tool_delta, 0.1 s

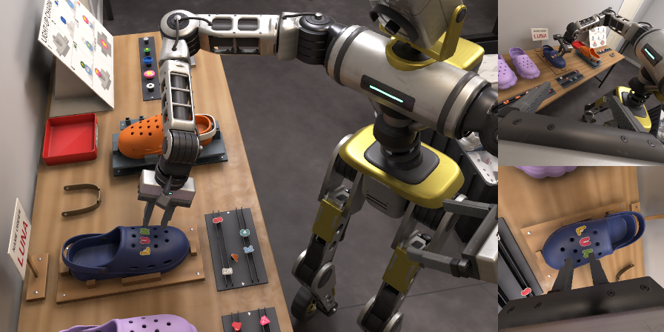R -213 906 738, -35 93 -14, -92 -36 -11, 29. L 285 665 521, -68 43 60, 64 -5 76, 110. Base. Camera 1830, -1 71 71, 100 1 0

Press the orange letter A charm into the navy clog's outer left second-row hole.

R513454485484498517500 L499500500 B500500500
